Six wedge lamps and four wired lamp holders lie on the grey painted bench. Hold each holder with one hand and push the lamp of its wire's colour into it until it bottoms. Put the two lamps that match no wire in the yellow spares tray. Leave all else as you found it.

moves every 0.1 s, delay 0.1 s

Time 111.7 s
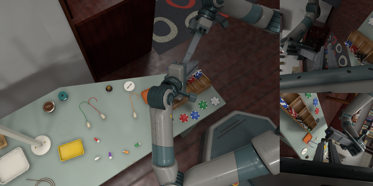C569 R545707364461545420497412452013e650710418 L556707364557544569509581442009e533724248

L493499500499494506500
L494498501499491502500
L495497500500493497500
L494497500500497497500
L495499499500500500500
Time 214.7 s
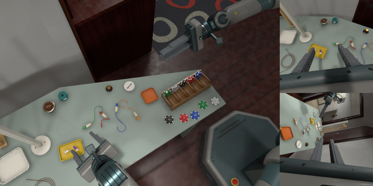C569 R522700367417512446471407523022e658685433 L448721287448571548568500574080e550660202

done
